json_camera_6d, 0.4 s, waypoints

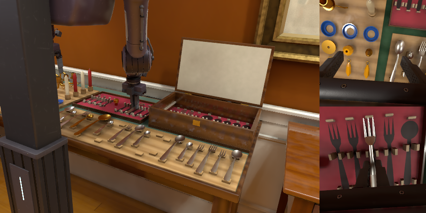R -124 -3 1295, 1 89 45, 90 20 -40, 11. L -512 -180 1214, -3 87 49, 91 23 -35, 110. Base. Camera 495, 5 -93 -36
{"right": {"position": [-0.124, -0.003, 1.295], "rotation": [0.445, -0.408, 0.797, 0.895, 0.197, -0.399], "gripper": 0.011}, "left": {"position": [-0.512, -0.180, 1.214], "rotation": [0.423, -0.434, 0.795, 0.905, 0.234, -0.354], "gripper": 0.110}, "base": [0.000, 0.000, 0.000]}

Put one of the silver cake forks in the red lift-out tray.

{"right": {"position": [-0.124, 0.008, 1.299], "rotation": [0.445, -0.408, 0.797, 0.895, 0.197, -0.399], "gripper": 0.026}, "left": {"position": [-0.512, -0.180, 1.214], "rotation": [0.423, -0.433, 0.795, 0.905, 0.235, -0.354], "gripper": 0.110}, "base": [0.000, 0.000, 0.000]}
